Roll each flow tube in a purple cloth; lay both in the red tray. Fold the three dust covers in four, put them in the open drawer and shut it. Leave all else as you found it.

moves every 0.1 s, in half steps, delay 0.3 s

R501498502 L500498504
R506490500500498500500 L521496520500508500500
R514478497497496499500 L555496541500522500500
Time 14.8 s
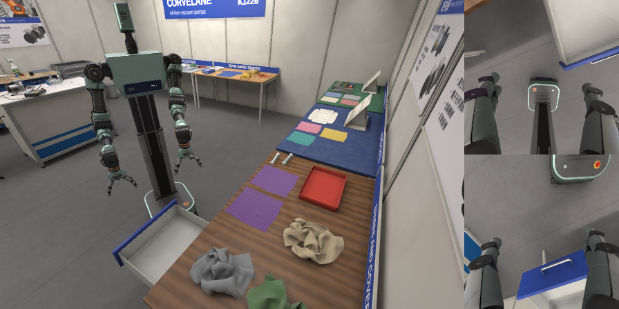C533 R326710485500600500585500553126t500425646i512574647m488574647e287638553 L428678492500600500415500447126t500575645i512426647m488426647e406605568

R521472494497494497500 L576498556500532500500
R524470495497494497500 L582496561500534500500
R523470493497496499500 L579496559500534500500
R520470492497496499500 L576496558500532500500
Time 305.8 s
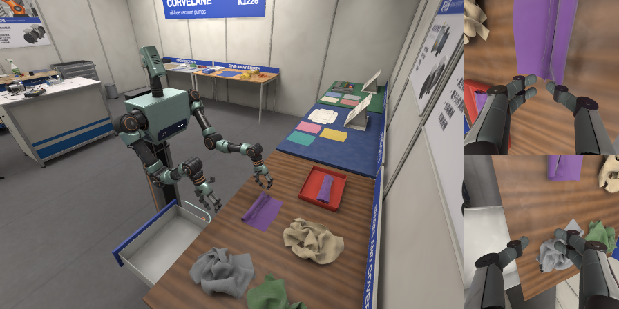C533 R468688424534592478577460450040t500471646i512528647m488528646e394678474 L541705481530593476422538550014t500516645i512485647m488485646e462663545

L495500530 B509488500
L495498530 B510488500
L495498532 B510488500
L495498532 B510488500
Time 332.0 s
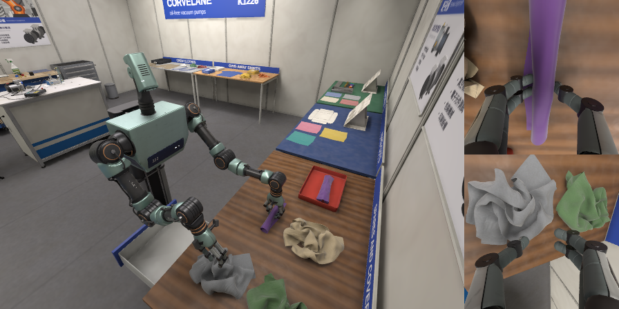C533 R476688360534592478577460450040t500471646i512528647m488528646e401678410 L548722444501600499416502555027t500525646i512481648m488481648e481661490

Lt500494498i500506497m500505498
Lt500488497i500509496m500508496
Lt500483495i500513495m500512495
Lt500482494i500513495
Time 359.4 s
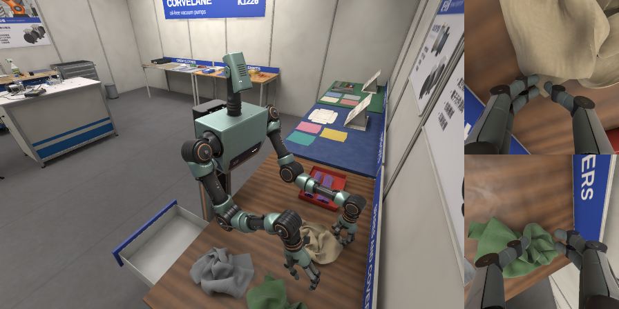C533 R554688341530592473567460438040t500471646i512528647m488528646e489678404 L622723405500600500450500587005t500512645i512489647m488491647e569665464

Lt500495500i500506499m500505499
Lt500495500m500504499
Lt500495498i500505498m500506498
Lt500485492i500512494m500514494
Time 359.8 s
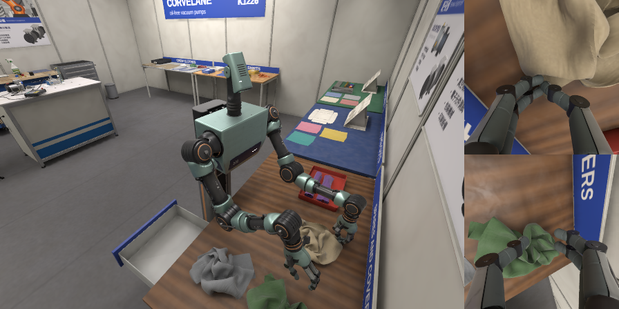C533 R554688341530592473567460438040t500471646i512528647m488528646e489678404 L622723405500600500450500587000t500506646i512496647m488497647e569665464

Lt500476485i500520489m500520489
Lt500475484i500521489m500520488
Li500519489
Lt500478485
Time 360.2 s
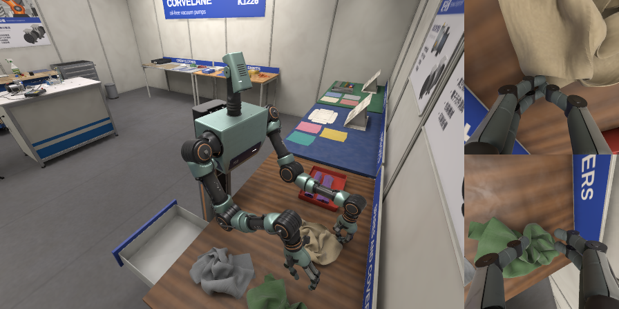C533 R554688342530592473567460438040t500471646i512528647m488528646e489678404 L622723405500600500450500587000t500503645i512499646m488500647e569665465

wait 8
L498494501t500479486
L498490501t500488492i500509494m500509494
Lt500507499i500491499m500491499
L499494503t500519501i500480501m500485500
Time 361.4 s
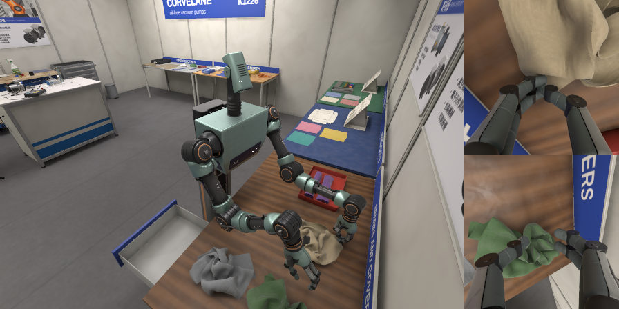C533 R554688341530592473567460438040t500471646i512528647m488528646e489678404 L622723405500600500450500587000t500501644i512500646m488501646e569665465

Lt500518502m500480501
Lt500515502i500485502m500483502
hold
hold
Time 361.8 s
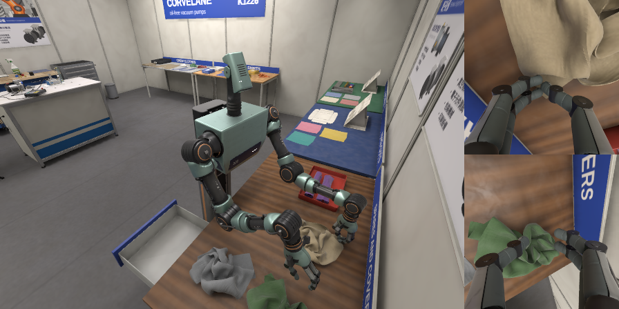C533 R554688341530592473567460438040t500471646i512528647m488528646e489678404 L622722405500600500450500587004t500512644i512489646m488492645e569665464

hold
Lt500501500
hold
L498502501
L498504501
L498504501
